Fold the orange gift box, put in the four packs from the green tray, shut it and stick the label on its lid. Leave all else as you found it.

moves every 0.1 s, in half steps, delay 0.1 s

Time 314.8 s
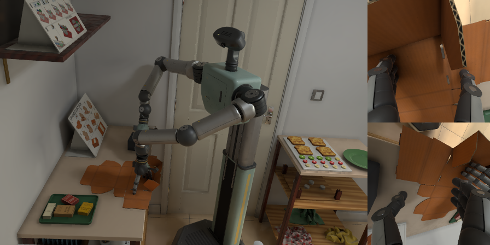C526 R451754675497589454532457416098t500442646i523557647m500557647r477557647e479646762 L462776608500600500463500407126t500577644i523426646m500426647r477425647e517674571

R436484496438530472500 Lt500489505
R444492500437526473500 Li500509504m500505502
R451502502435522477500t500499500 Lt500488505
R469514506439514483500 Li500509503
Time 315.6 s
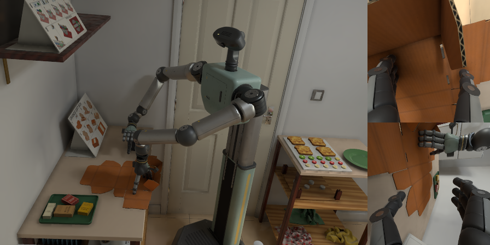C526 R436755676499532405500405468100t500440645i523558647m500558647r477558647e480663759 L462776608500600500463500407126t500576645i523425646m500426647r477425647e517674571

R501500494497502500500 Lt500488504
Li500510503
hold
L506528498500498503500
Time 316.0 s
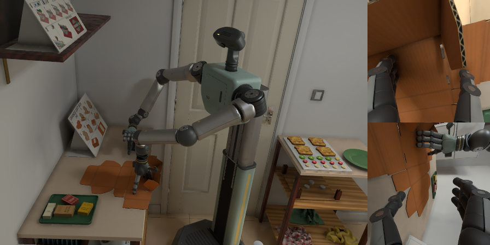C526 R436755675498529404500404471100t500440645i523558647m500558647r477558647e480666757 L462776608500600500463500407126t500576645i523426646m500426647r477426646e517674571

L509520498499498516500
L512510499499498528500
R502500499 L514504499498498537500m500506501
L516500501496498541500i500511504m500505501r500501500
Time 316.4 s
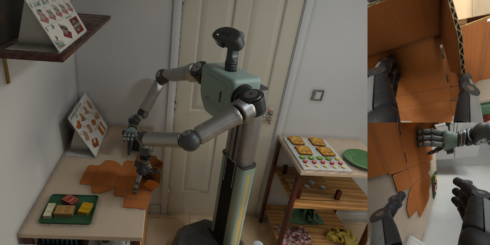C526 R436755675498529404499404471100t500440645i523558647m500558647r477558647e480666757 L463775608484599502464496407124t500570647i523425646m500428647r477431648e523676559

L516498501493498540500t500496501i500512505r500496499
L514498502493498540500t500498500m500501500r500495498
R501502494 L514500502496498541500t500501499m500499500e534508462
R501506484 L513502500496498538500t500503499e527502467
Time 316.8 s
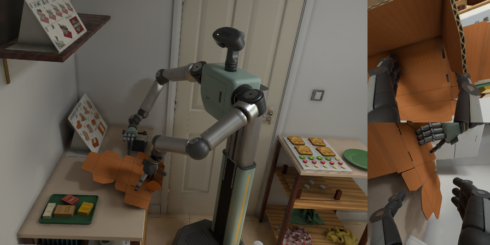C526 R436755675498529404500404471100t500440645i523558647m500558647r477558647e480666757 L465773609458591500467485407120t500568647i523428647m500430648r477427647e531677548

R499508463 L508504497497498525500t500503499m500497500
R499510443 Lt500504499i500507503m500497499
R498508431 Lt500504499
R499506430 Lt500505498i500506502
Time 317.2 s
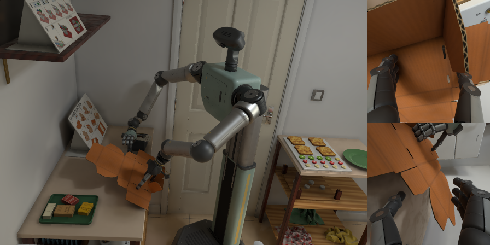C526 R436757666498529404499404471100t500440645i523558647m500558647r477558647e478669754 L466772609450586500468481407126t500571646i523429648m500427647r477426646e534677545

R501502432 Lt500504499
R502500436 L498508497496498501500t500504498i500505501
R501500459 L493510498496498488500t500503499
R502500486501500502500 L489514496496498475500t500502499
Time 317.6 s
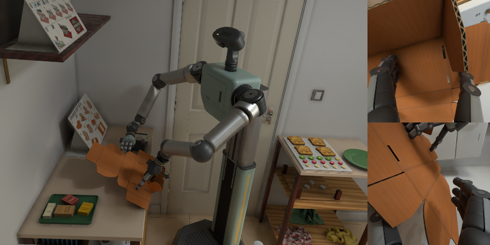C526 R435758653498529404500404471100t500440645i523558647m500558647r477558647e475672749 L466773609451587500468482407126t500576645i523428647m500426647r477426646e533677545

R505500496502496509500 L488516497499498468500i500505501
R509502496505494516500 L488518497497498467500i500505502
R511500492505494519500 L489522496497498467500i500504502
R512500493506494521500 L491526494499498466500i500504502
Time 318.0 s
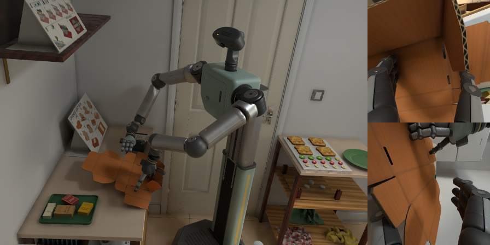C526 R437758651499531405510406469101t500439645i523558647m500558647r477558647e474671748 L464774609478597500464492407126t500577644i523427647m500426646r477426646e525676556

R512500493506494521500 L491532494498500464500
R511498492506492521500t500502501i500502500m500502500r500502500 L494536495499500468500i500503501
R522492489507488532500t500501502i500506500m500506500r500506500 L498534494500498480500t500499501
R532486489510484543500t500499502i500509500m500509500r500509500e490466507 Lm500500501r500501501
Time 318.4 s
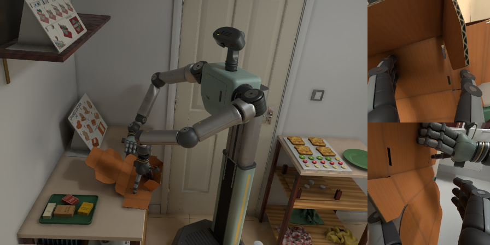C526 R440759651499535406530411466111t500431643i523560647m500560647r477560647e473668748 L463776609500600500464500407126t500577644i523427647m500426646r477425646e518674571

R540484490511482544500t500498502i500511499m500511499r500511499 Lt500498501
R543486490510478543500t500500503i500511499m500509500r500509500 L505526496i500503502
R547490492509474541500t500500502i500511498m500511498r500511498 Li500503502
R546494495510472540500t500501501i500511496m500511496r500512496
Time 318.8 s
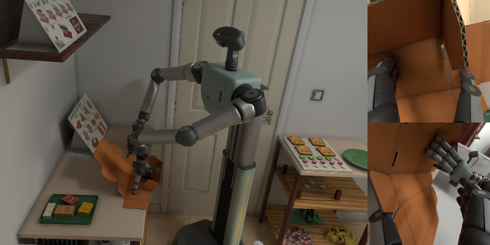C526 R449757650501542409562428468126t500419641i523574646m500573646r477573646e472662750 L462776608500600500464500407126t500577645i523426647m500425647r477425646e517674571

R546500498507470540500t500500499i500511494m500512494r500512494 Lr500502501
R548506501503466540500t500498497i500512492m500512492r500512492e502496506 Lt500498501m500501500
R547512502503464540500t500495495i500512491m500512491r500512491
R544516504505464539500t500493494i500513492m500513492r500513492e501500502 Li500502501m500502500r500502501
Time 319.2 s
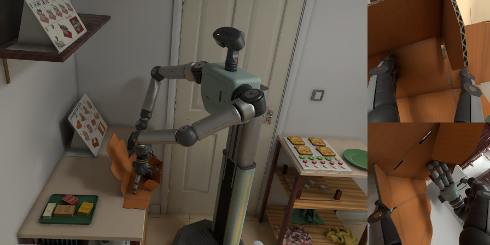C526 R458759651509546412586452483126t500412636i523586639m500586639r477586639e472660751 L462776608500600500464500407126t500577644i523427647m500425647r477425647e517674571

R539520508505464536500t500493494i500511493m500511493r500511493e500500500 Lr500503501
R536526511505464536500t500495496 Lt500497501
R528530514503466538500
R518532517503470538500e500506497
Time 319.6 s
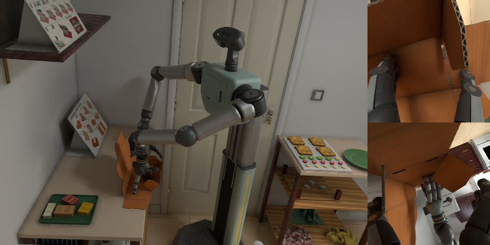C526 R464763653516552416597475503126t500402628i523597632m500596632r477596633e472660751 L462776608500600500464500407126t500577644i523426647m500425646r477425647e517674571

R510538520504470542500t500503502e502512496 Lt500497502
R505542524504470545500t500504504e501512494 Li500502500
R502538516506478538500e504514499
R502528503508494527500t500505505 Lt500496502m500502501r500503501
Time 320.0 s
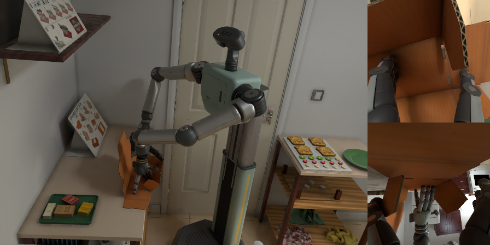C526 R465771658514559421597508524126t500400627i523597632m500596632r477597632e473662751 L462776609500600500464500407126t500577645i523427647m500425646r477425646e517674572

R504518489505512516500
R506512478502524509500t500501501i500498501m500498501r500498501 Lm500503501
R504506482501520502500t500502502i500499501m500499501r500499501 Lr500504501
R502500489499510496500t500507505i500496503m500496503r500496503 L505526496500500500500i500501501
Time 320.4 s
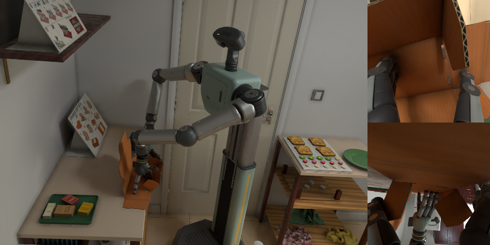C526 R465774655500561421598517513126t500401628i523596633m500595633r477596633e474664752 L462776609500600500464500407126t500577645i523426646m500426646r477426646e517674571

R498496494498506494500t500514509i500493504m500493504r500493504 Lt500495502
R499496496498504494500t500516510i500492505m500492505r500492505 Lm500503502
R499494496500504493500t500518511i500492505m500492505r500491506
R501494494498504491500t500517509i500493504m500493504r500492505 Lt500495502
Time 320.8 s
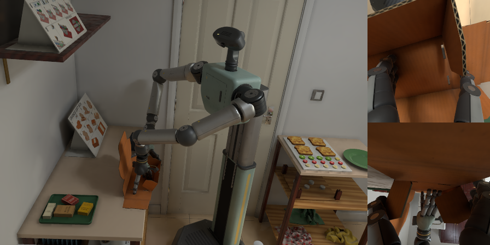C526 R463772655499560420599513508126t500409634i523588637m500588638r477590636e475665752 L462776608501600500464500407126t500576645i523426646m500425646r477425646e517674572

R501496494498506491500t500520510i500489505m500489505r500487506 Li500501501r500504502
R500496493498506491500t500518509i500489505m500489505r500487506
R504494492497506490500r500488505
R506492491495508486500t500512506i500494503m500492504r500491504 Lt500495502
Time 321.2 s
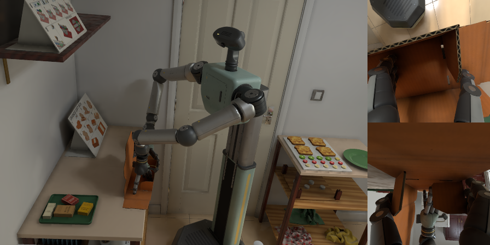C526 R463771654498558419600509504126t500421641i523578642m500579642r477580641e475665753 L462776608500600500464500407126t500576645i523426647m500425647r477425646e517674572

R507492490493508485500t500516507i500492504m500487506r500491505 Lm500504501r500505502
R506492488493508485500t500522509i500486507m500481508r500486507 Lt500494502
R506494491t500522508i500486506 Lm500505501
Rt500519507
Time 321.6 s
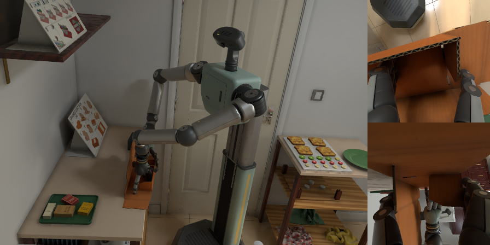C526 R463768653498555416600500498126t500424644i523572647m500573646r477574646e476665754 L462776608501600500464500407126t500576644i523426647m500425646r477425646e517674571

R503502490499502496500t500513505i500490504m500488504r500494503 Lm500505502
R500504490t500508503i500493502m500492503r500498501
Rt500506502i500495502m500494502r500500501
Rt500505502i500497501m500496502r500501500 Lr500506503
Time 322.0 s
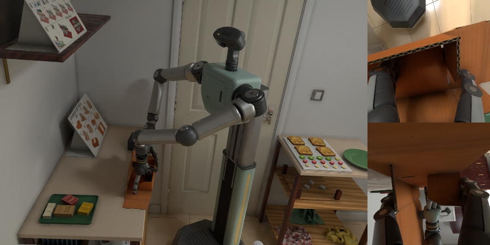C526 R464768653498555416600500498126t500421643i523572647m500572647r477575646e476665754 L462776608501600500464500407126t500576644i523426647m500426646r477425646e517674572

Rt500504502i500499501m500497501 Lt500493503
Rt500504502i500500501m500498501
Rt500504502i500500501m500498501 Lm500505502r500506502
Ri500499500m500498501
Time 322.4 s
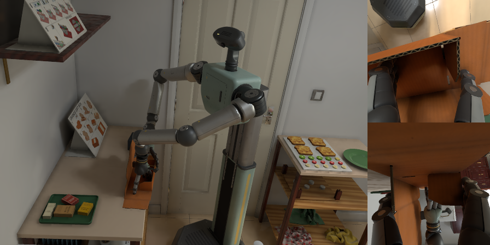C526 R463769653498555416600499497126t500419642i523574647m500575646r477577645e476665753 L462776608500600500464500407126t500576644i523426647m500426646r477426647e517674571

R502500493t500504503i500499500m500498501 L506514498t500494503i500500499m500503502r500504501
R503500498m500498501 L506494498
R504500499t500504502i500500499 L508470497t500494501i500503500m500505500r500505500
Rt500505502i500499500m500496501 L510446497t500492500i500506500m500507500r500506500
R497502502502492499500t500504502m500497501 L519430498501484502500t500492499i500509500m500508499r500507499e493454465
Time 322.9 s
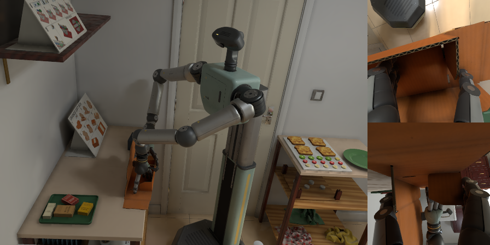C526 R463768652498554416600499497126t500419642i523574646m500576646r477577645e476665754 L463774608501600500464500407126t500572646i523427646m500429648r477429648e518674569

R478502501500478500500m500496502 L524422502500454500500t500492499i500511500m500509499r500509499e489432463
R460502497500468500500t500505503i500496502m500495502 L531434494499432498500t500492499i500511500m500510499r500510499e490434467
R455502497502466499500t500506503i500495502 L538460484499424498500t500493499i500511500m500510499r500510499e498442464
R454500495502466499500i500496502 L545482473502422499500t500494500i500511500m500510500r500511500e507452457
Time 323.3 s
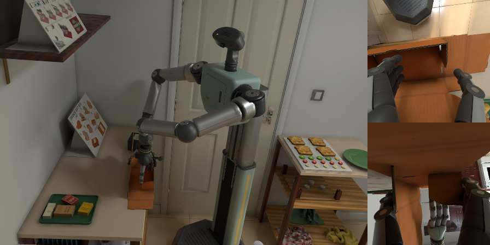C526 R458769652512554417599499514126t500419642i523574646m500575646r477577645e471664748 L468758608500600500500500400102t500562645i523441647m500442647r477442647e516659559

R455502494500466500500t500505502i500497501m500496502 L552494463502422499500t500494500i500511500m500511500r500511500e519484453
R457502493500464500500i500498501 L554500462502424499500t500493500i500512500m500512500r500512500e525496453
R457502493503464500500i500497501 L554502462502424499500t500492499i500505500m500505500r500506500e528498454
R454500492501464502500m500495502 L554502462500422500500t500491499i500505500m500505500r500505500e528488454
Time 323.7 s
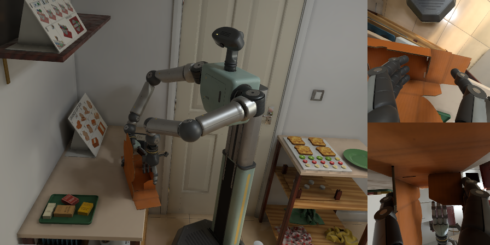C526 R449769652530554422594499535126t500420642i523574647m500576646r477577645e466664739 L477757602500600500548500412086t500556645i523452647m500453647r477453646e520656550

R454500492500466500500 L555504463500422500500t500491500i500503500e528494458
R453502491500466500500 L554502462502422499500t500498500m500503500r500503500e538506454
R454502490501466502500i500498501 L554502462502422499500t500488500i500509500m500509500r500509500e543516454
R467500490501474502500 L543502470500440500500t500499500i500501500m500501500r500501500
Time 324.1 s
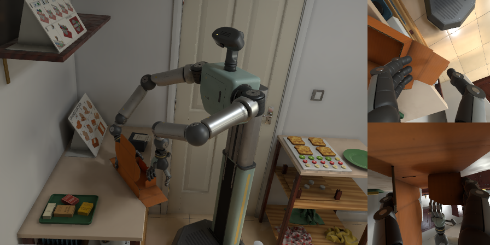C526 R438769650551554433580499560126t500420642i523574647m500575646r477577645e458668714 L489757593500600500591500459073t500548645i523458647m500458647r477458646e530656537

R488498494 L521502484500472500500t500497500
R501500502500496500500
Lt500499500
L502498503499500498500
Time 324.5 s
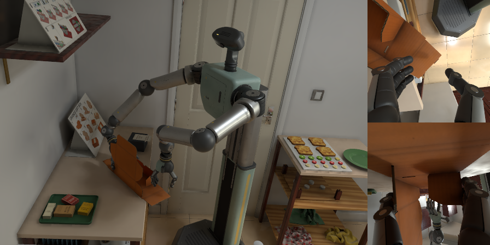C526 R434769649557555438574498567126t500420642i523574647m500575646r477577645e458670708 L493758589500600500598500478068t500545645i523459647m500459647r477459646e532657535

R503500500
hold
Rt500502501i500499500m500498500r500499500 L494514482
Rt500499500i500499500m500499500r500499500 L480542455
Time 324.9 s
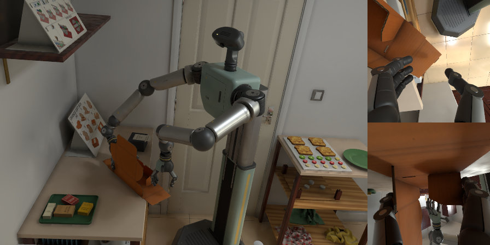C526 R434769649557555438574498567126t500420642i523574647m500575646r477577645e458670708 L493758589500600500598500478068t500544645i523459647m500459647r477459646e532657535

Ri500501500m500501500r500501500 L466554433
Rt500500499i500501500m500501500r500501500 L455548424
Rt500500499i500501499m500501499r500502499 L443530425501500502500
Ri500501499 L431514429e487496512
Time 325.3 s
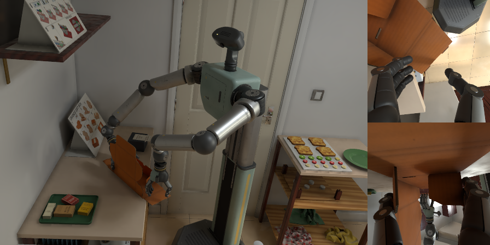C526 R434769649557555438574498567126t500418641i523575646m500577645r477579644e458670708 L485768575501600500598499478068t500544645i523459647m500459647r477459646e534661535

Rm500500499 L427504463504500509500e482496516
L429506516513500523500e496510508
L461508547512502526500
Rt500501501m500500501 L506502548502500519500
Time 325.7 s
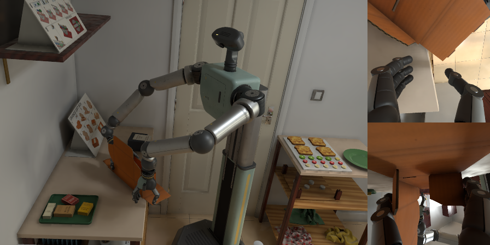C526 R434769649557555438574498567126t500417640i523576645m500578644r477580643e458670708 L469770571491599506597510478068t500544645i523458647m500459647r477459646e533662536

Rt500505503i500498501r500497501 L535500546497500512500
Rt500511506i500495502m500496502r500494503 L541500547493500510500
Rt500517508i500491504m500491503r500491504 L534502547490500510500
Rt500513505i500492503m500492502 L524502555487500510500
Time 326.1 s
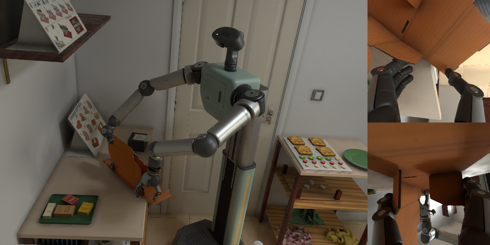C526 R434769650557555439574498567126t500420642i523575646m500578645r477579644e458670708 L475771581482598502596518477068t500544645i523458647m500459647r477459646e535664535

Rt500507503m500496502 L518502559485498507500i500499500e464512542
Rt500502501i500495502m500497501r500495502 L508502564482498503500e452512559
Rt500500501i500496502m500498501r500496502 L503502553487500502500i500497500e458510554
Rt500499500r500497502 L502502536493502500500i500495500
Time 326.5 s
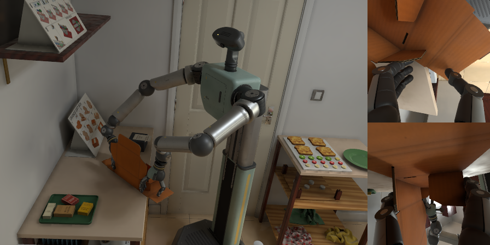C526 R434769651557555439574498567126t500422643i523575646m500579644r477578644e458670708 L478771591477597491595520477067t500544645i523461647m500459647r477459646e529667543

Ri500496501m500496502r500497501 Li500495500m500498500
Rt500501500i500496501 Li500494500
Ri500497501m500496502r500496501
R510500487500498500500t500501500i500499501m500497501r500499501 Li500493500m500497500
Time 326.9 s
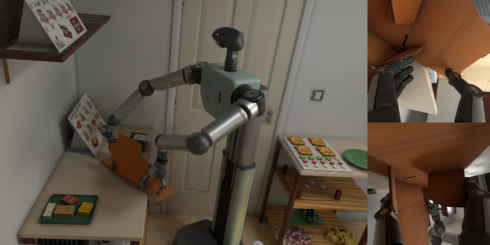C526 R433769651557555439574498567126t500420642i523576645m500581643r477579644e458670708 L478772593476597490595521478067t500544645i523461647m500459647r477459646e529667543

R507500492500494500500t500500501i500500501m500499500r500501500 L499498508i500493500
R505502494500492500500t500498499i500502499m500502499r500503499 L499498506i500493500
R505502496500490500500 L498498501i500493500
R504500502500488500500 L499498498
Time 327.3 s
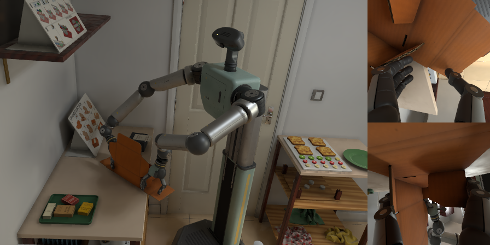C526 R433769651559555441571499570126t500417641i523579644m500583641r477582642e459672704 L478772593477597490595521477068t500544645i523457647m500458647r477459646e528667544

R504500502500488500500 L500498497
R502498503500490500500t500499500i500501500m500499500r500501499 L500498497
Li500499499m500501500
R507498500 L502498499i500500499
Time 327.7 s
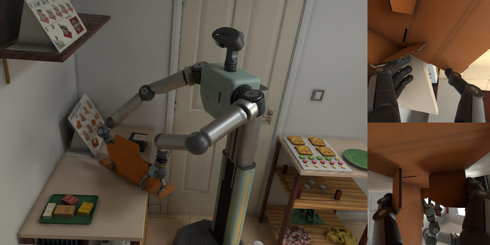C526 R432769652564555446565499576126t500416640i523580644m500584641r477583642e460676700 L478772593477597489595520476069t500544645i523454647m500457647r477459646e528667544

Rt500502501i500499500 Li500501499
hold
Rt500503501 Li500501500
Rt500503501i500499500
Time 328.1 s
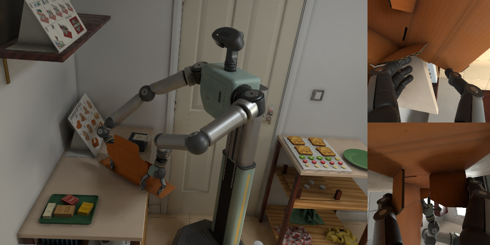C526 R432769652564554446565499576126t500416640i523580644m500583641r477584641e460675700 L478772593477597489595520476069t500544645i523456646m500458647r477459646e528667544

Rm500501500r500497502
Rt500504502i500496502m500499501
Rt500505503i500495502m500497501r500496502 L503498498500498500500t500499500i500501500m500501500r500501500
Rm500496502 L518498487504484502500t500495500i500505500m500505500r500505500
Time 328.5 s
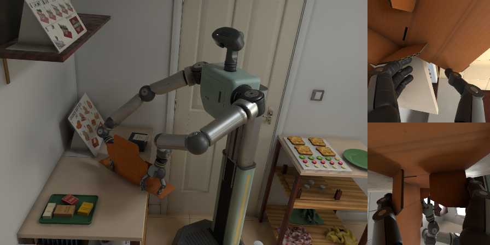C526 R432769652564554446565499576126t500417641i523579644m500583641r477582642e460676700 L478772593477597489595520476068t500544645i523457646m500458647r477459646e528667544

Rm500497501 L533496477507466502500t500492500i500508500m500508500r500508500
Ri500497501m500499500 L533498477508456504500t500489500i500511500m500511500r500511500
Rr500499500 L524500489509456506500t500488500i500512500m500512500r500512500
Rt500504502i500497502m500499501r500498501 L514502499509458506500t500488500i500512500m500512500r500512500
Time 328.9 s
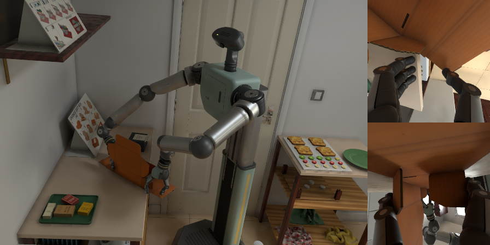C526 R433769652564554446565499576126t500419642i523577644m500581641r477581643e460676700 L483771589477597488597524505049t500535645i523467646m500468647r477469646e534670540

Rt500505502i500496502 L509502506509458506500t500488500i500512500m500512500r500512500e507514502
Rt500506502m500498501r500497501 L508502507509456506500t500488500i500511500m500512500r500512500
Rt500506503i500494503m500496502r500496502 L508504507509456506500t500488500i500511500m500511500r500510500
Rt500506503i500494503m500496502r500496502 L509504506509456506500t500494500i500504500m500506500r500505500
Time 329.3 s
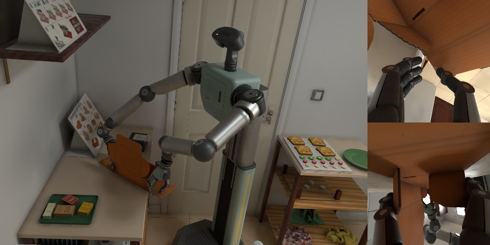C526 R433769652564554446565499576126t500421642i523577645m500580642r477580643e460676699 L485772591477597487589526538022t500522645i523480646m500482647r477482647e536674540

L506502508509458506500t500494500i500505500m500504500r500504500
Rt500504502i500495502m500499501r500498501 L499500521507474502500t500497499i500501500m500502499r500501500
Rt500502501i500497501m500501500r500499500 L489500536503490500500t500491497i500504499m500505498r500504499
Rt500501500 L484498545501498494500t500498500i500502500m500501500r500501500
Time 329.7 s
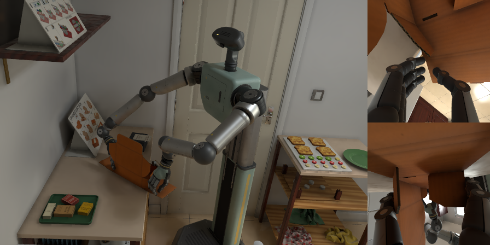C526 R433769652564555446565498576126t500421643i523576645m500580643r477579643e460676699 L484773595478597487579526556012t500516644i523484646m500486646r477486646e535678544

Rt500500501i500498501r500501500 L487496545501500492500t500496499m500502500r500502500e473518551
Rt500499500 L488494547500498490500t500502501m500498501r500499501e480526553
L492496546502498489500m500499500e482528556
Ri500498501 L489496548502498489500r500499500e478522560
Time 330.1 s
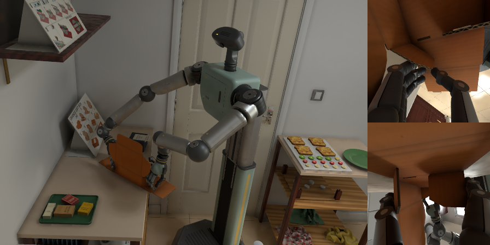C526 R433769652564555446565498576126t500419642i523577645m500581642r477581643e460676699 L481773605485598488580519557010t500514644i523485646m500487647r477486647e530682555

Rm500501500 L488496544499500488500i500501500e476514561
L493496530500500493500
hold
Ri500499500m500499500r500499500 L502498499
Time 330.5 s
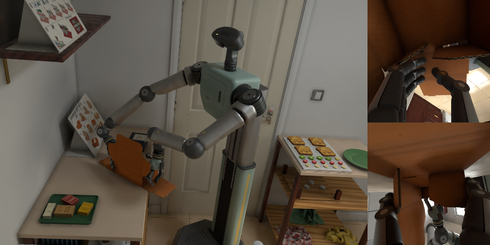C526 R432769652564554446565499576126t500418642i523577645m500583642r477581643e460676699 L479772612491599488580515558011t500515645i523486646m500486646r477486647e527684563

hold
hold
Ri500498501
L495498506
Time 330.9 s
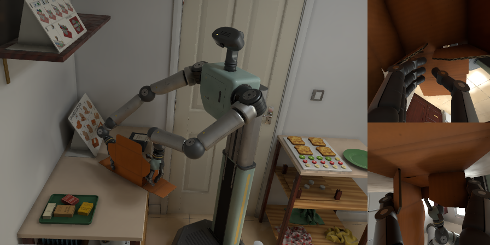C526 R433769652564554446565499576126t500418642i523578645m500582642r477581642e460676699 L479772611490599488580515558011t500515645i523487646m500486646r477486647e527684563

L483498521497498500500i500500501
Rt500501500 L472498529497494500500
L465498527498494501500
L460500520498494504500i500499500
